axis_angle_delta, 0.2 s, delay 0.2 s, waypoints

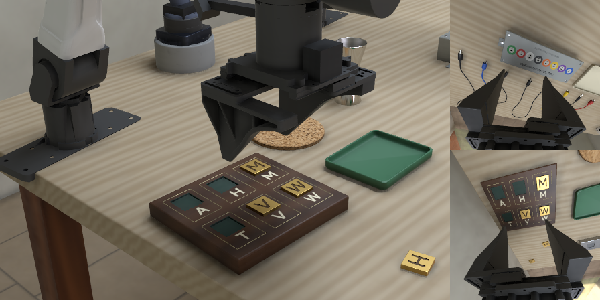R 370 -312 96, 2 0 -100, 18 98 0, 75. L 398 297 127, -1 -1 -100, -4 100 -1, 75. Camera 712 -787 390, -55 69 -47, 79 61 -3

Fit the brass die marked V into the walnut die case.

right position: -0.7 0.1 2.4; rotation: -0.94 -0.34 0.06 0.5
left position: 0.0 0.0 0.0
